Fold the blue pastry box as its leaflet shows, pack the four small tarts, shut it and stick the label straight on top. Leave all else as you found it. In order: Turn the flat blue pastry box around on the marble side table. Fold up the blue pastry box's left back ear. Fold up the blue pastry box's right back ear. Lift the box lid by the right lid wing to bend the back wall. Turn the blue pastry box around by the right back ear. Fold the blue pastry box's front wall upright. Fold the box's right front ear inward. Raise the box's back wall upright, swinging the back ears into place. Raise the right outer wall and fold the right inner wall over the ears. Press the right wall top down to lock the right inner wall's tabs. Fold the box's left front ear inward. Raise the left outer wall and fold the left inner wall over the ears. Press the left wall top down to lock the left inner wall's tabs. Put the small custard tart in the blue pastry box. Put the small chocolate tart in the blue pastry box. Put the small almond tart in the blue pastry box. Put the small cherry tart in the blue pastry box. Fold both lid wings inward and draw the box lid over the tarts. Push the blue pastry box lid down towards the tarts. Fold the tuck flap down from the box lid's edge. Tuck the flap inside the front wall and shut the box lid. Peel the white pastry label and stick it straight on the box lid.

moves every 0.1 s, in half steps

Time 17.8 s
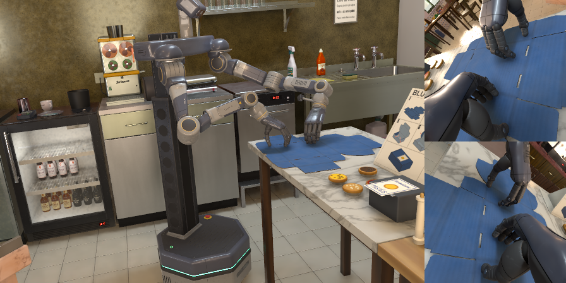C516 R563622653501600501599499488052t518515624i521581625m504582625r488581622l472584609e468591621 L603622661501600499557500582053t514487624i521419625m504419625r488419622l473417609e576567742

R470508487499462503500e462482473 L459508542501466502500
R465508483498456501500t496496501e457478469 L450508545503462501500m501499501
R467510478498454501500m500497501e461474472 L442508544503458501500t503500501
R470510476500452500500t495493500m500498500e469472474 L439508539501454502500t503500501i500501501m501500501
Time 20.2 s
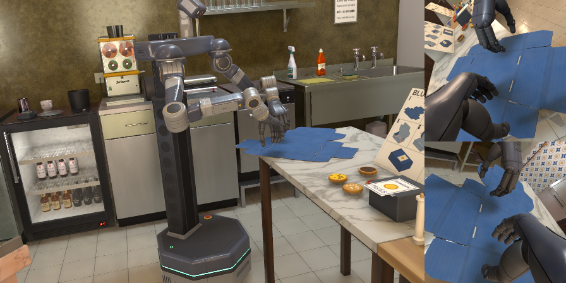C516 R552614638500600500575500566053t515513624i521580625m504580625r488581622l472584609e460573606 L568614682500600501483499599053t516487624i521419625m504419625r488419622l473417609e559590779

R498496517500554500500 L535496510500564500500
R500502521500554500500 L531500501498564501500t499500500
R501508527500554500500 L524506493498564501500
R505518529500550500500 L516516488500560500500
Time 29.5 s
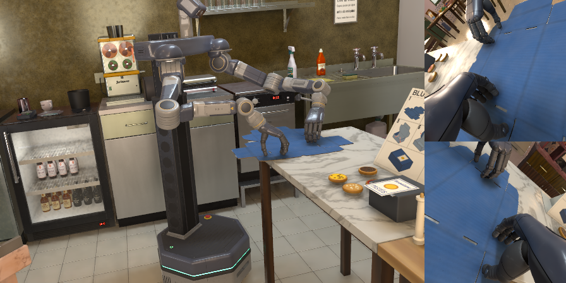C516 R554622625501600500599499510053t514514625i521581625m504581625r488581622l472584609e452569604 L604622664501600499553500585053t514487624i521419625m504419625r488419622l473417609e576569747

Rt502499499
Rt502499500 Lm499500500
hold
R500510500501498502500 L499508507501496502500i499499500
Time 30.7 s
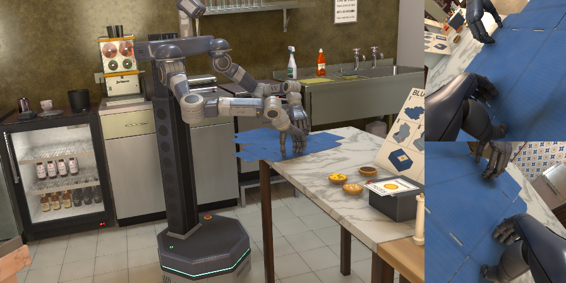C516 R572622622500600500574500567054t516512624i521582625m504579625r488581622l472584609e476566606 L589622682501600499492501600054t511487624i521418626m504419625r488419622l473417609e564586778

R550510515498452501500m500503501 L442512535501450502500i500503501e443542542
R546510520500456500500t498502500 L444512532501454502500t508500500i500503500
R529510514500472500500i500502500m500504501 L461510520502472503500t510500500
Rm500505501 Lt510500500
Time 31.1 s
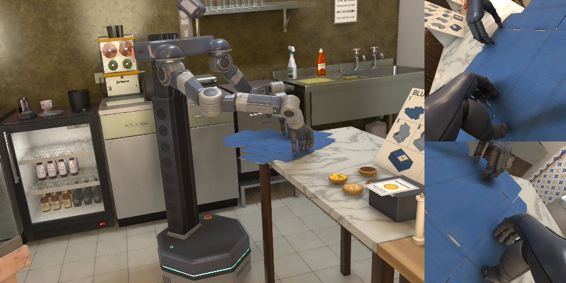C516 R580622624500600500555500584056t515512624i521585625m504579625r488581622l472584609e494563614 L580622688501600499467501594053t512487624i522419626m504419625r488419622l473417609e553593785

R501510502i500498500 L494510501501496502500t510500500
Rt498503500 Li499503499
Ri500496501
Rm499505502 Lt511499501
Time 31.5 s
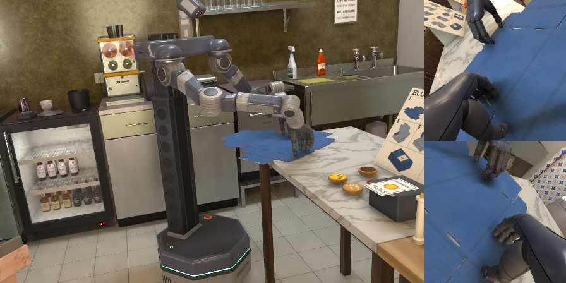C516 R580622625500600500555500584055t514513624i521584626m504580625r488581622l472584609e495563614 L581622688501600500466501594052t513487624i521421625m504419625r488419622l473417609e553593785

R498504501i500495500 L495502499
R497482499m500505501 L493480499
R489462493498504501500t501500500i500496499e486480483 L506462503498504501500t507499500i500498500
R465458471499516498500t501499500i500500499m500499499e451486463 L547462517500520500500t496500500i500498501
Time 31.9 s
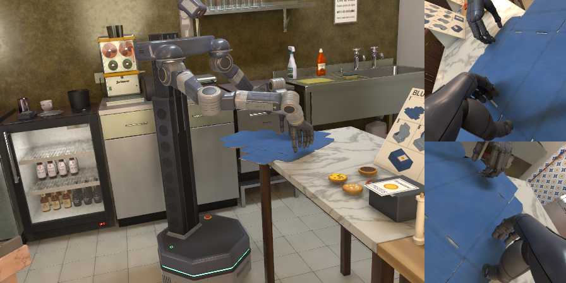C516 R579617623500600500557500582053t514514624i521579625m504585626r488581622l472584609e493561612 L582617688500600500470500595052t523487625i521420625m504419625r488419622l473417609e555591785

R443470452499528498500i500501500m500496499e420498456 L580476523500538500500t493500500
R433484451500542500500t501499500e403508459 L594484504500550500500t493501500
R439500466501548502500e405514471 L591490478500554500500
R458528492501544502500e427524489 L576498452500556500500
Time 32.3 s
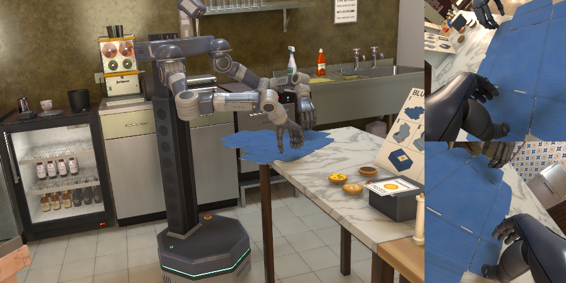C516 R566616614500600500580500560053t515513624i521581625m504581626r488581622l472584609e472562603 L602615687500600501507499600053t516487625i521419626m504419625r488419622l473417609e569579781

R478542510500532500500e456524500 L560510436499554498500
R491528512500516500500 L538528430497544499500
R498508504 L518536439499532498500
R498506501 L505530469499516498500
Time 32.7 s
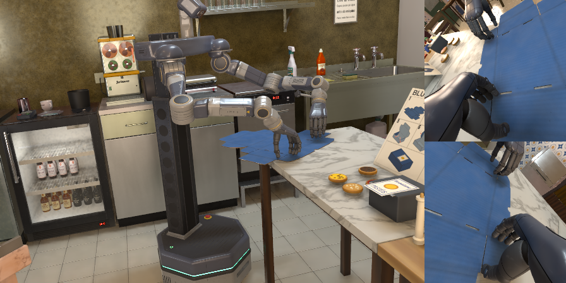C516 R564621615499600500586501551053t515513624i521581625m504581626r488581622l472584609e466565603 L610620672500600500537500593053t515487625i521419626m504419625r488419622l473417609e577571759

R497510502 L501518495499504498500
R498512504 L500514504
R499510503 L500512504
R498510501500500500500 L499510503
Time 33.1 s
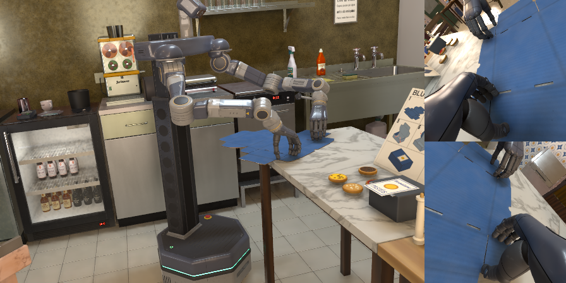C516 R564622615500600500586500551053t515513624i521580625m504581625r488581622l472584609e466566604 L610622672501600499537501593053t515487625i521419626m504419625r488419622l473417609e576571756

hold
R498510501
Ri500501500
R504510500501496502500 L496510509502494499500i500499499
R524510498501480502500 L485510530502480499500
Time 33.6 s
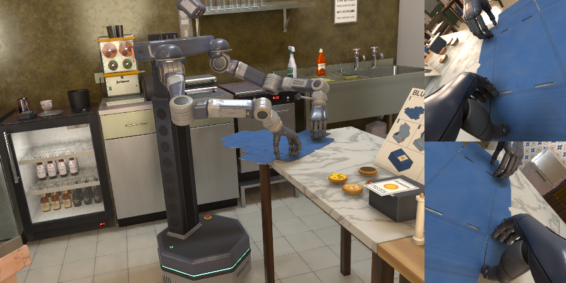C516 R564622615500600500586500552053t516512624i521580625m504580625r488581622l472584609e467567604 L610622673501600499536500593053t514487624i521419625m504419625r488419622l473417609e576572757

R542510497498466501500 L472510548501468502500t500499500
R551510501497462499500 L466510554499462503500t502500500
R546510504500466500500t497502500 L468510546499466503500t502501500i500500501
R527510503500480500500t497503500i500503501m500503501 L480508525501480502500t503504500e482516538
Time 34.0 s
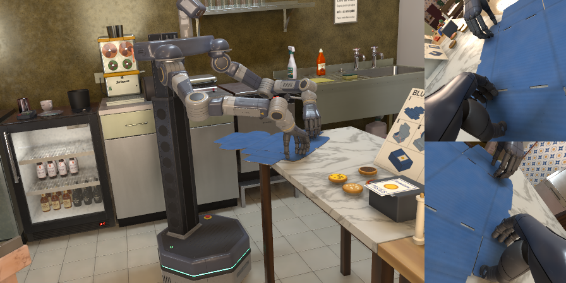C516 R574622615500600501570500572054t517511625i521579625m504579625r488581622l472584609e484564608 L604622682501600499512501599049t512483624i521419625m504419625r488419622l473417609e570580773

Lt504505500
Rt497504500m500503501 Lt504505500
Rt497504500i499505500 Li501501500
R500504500m500503501 L498504504t501502501
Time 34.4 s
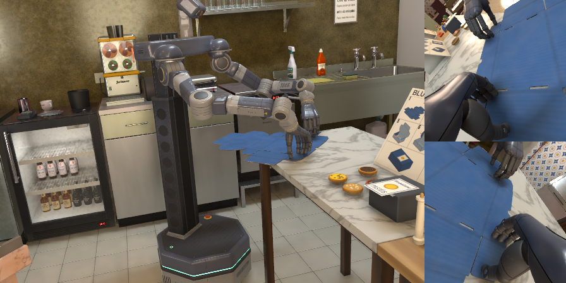C516 R575622615500600501568499574053t516512625i521580626m504580625r488581622l472584609e486564609 L603622683501600499509501600054t517488624i520419625m504419625r488419622l473417609e570580775

R500482500 L498486504t500501501
R487460505502500496500t498502499m500503500e481484483 L488470495500506500500t500503501i501498500m500497500r500497500l500497500
R447454516514498488500t501499500i500498500m500500499 L463472471500518500500t499501500
R408460525523494480500t502498500m500498499 L435484447502530499500t499502500i500495500m500495500r500495500l500496500
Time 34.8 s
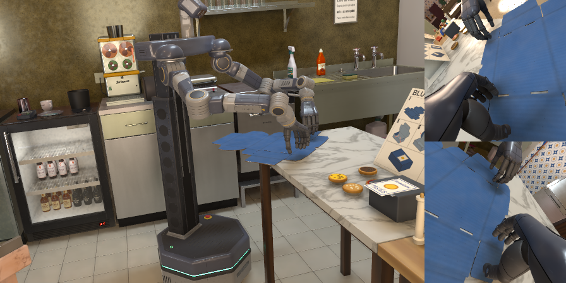C516 R571616617504600504567494574053t513515624i521583626m504583625r488581622l472584609e478564606 L600618680500600499515501599058t516491625i521417625m504417625r488417622l473414609e571578773

R393464526528492477500 L425490437502536499500
R396472527528492477500t501500500i501500500m499500500r500498500l500498500e388554509 L429492439500536500500t499504500i500496500m500496500r500496500l500496500e516484443
R399486530529492479500t501507500i500497500m500499500e395556525 L436498444500534500500e512484445
R398498531529492479500t500505500i500495500m500495500r500495500l500496500e403564544 L448506454500528500500e505492449
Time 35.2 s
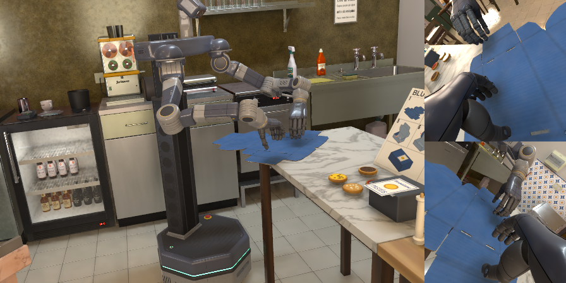C516 R549610623520595526560468573051t515515624i521581626m504581625r488580622l472582609e451576607 L584617666501600500541499591066t515494625i521413625m504413625r488412622l472409609e574575761

R398510531529492479500i500495500l500496500e411566558 L472522475498516501500
R400520531529492479500t500503500i500495500m500495500r500495500l500495500e424564569 L491532496
R412528532528494480500i500495500m500495500r500496500l500496500e439556571 L498526504
R432540530522494483500t500507499i500496499m500498500e462546563 L502516503
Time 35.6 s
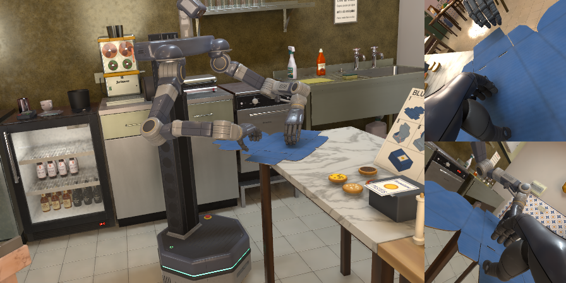C516 R528613630534582545549443566039t515520624i521574626m504575625r488574622l472576609e433590622 L581622663500600500548500588067t515495625i521412625m504412625r488412622l472409609e573577758

R470558528515496489500t500499500i500498500e493534543 L501512502
R504566528509498495500t500499500m500499500 L501516502i499499500
R524548535
R527522535 Lt500499500m499499501
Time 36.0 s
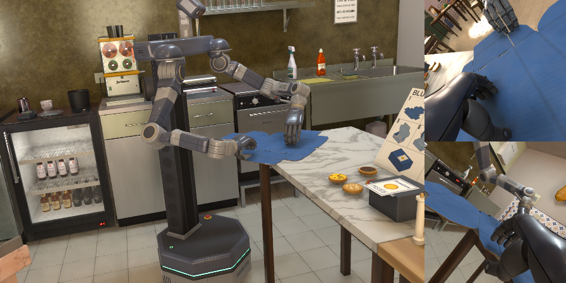C516 R527625637538577552544436562037t515521624i521572626m504573625r488573622l472575609e434597630 L580622663500600499548500588067t515496625i521413625m504413625r488412622l472409609e573577757

R516506521 Lm499498501
Lt499498500i499498500
hold
hold
Lt499497500m499497501
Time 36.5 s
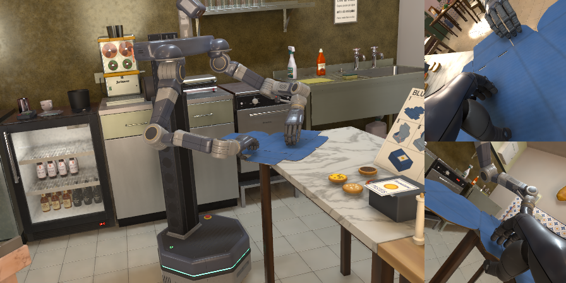C516 R529626640537577552545436563037t515521624i521572626m504573625r488573622l472575609e435597631 L581622663500600499548501588068t515495624i521412625m504413625r488412622l472409609e573577757

Li500498500
L502516503
R502502499 Li500498500
hold
Lt499497500m499497501
hold
R500498500
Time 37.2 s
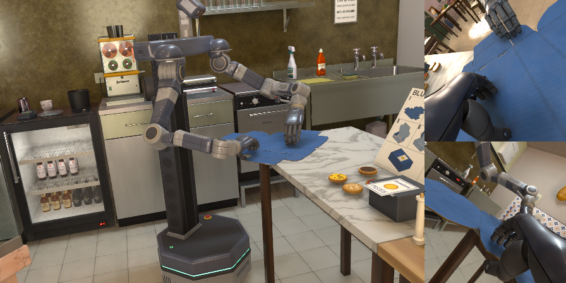C516 R529626639537577552545436563037t515521624i521572626m504573625r488573622l472575609e435597630 L581622663500600499548501588068t515495624i521412625m504412625r488412622l472409609e573577757

R501482502
R503460505498500501500e493490488 Lt498496500m499497501
R509450511495500503500
R514450520491500508500
